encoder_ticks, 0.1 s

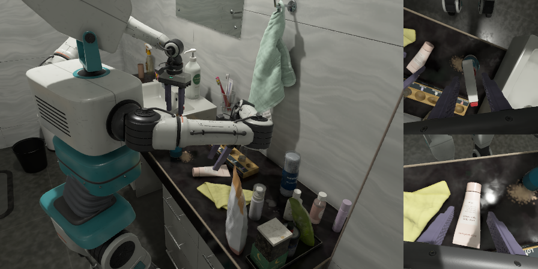R joints 82 42 -97 82 -69 84 -107, 434 -190 64, -35 26 -90, 59 81 0, 71. L joints 128 10 -121 94 -51 69 -103, 430 26 230, -1 0 -100, -19 98 0, 48. Torso joints 380. Base. Camera -342 -742 778, 67 53 -52, 64 -77 3
2979,2523,943,2980,1261,2999,828,71,3500,2164,670,3113,1465,2836,872,48,380,0,0,2048

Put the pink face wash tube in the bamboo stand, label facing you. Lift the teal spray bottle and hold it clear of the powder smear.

2951,2518,934,2991,1243,2963,835,71,3483,2151,643,3127,1452,2793,881,48,380,0,0,2048
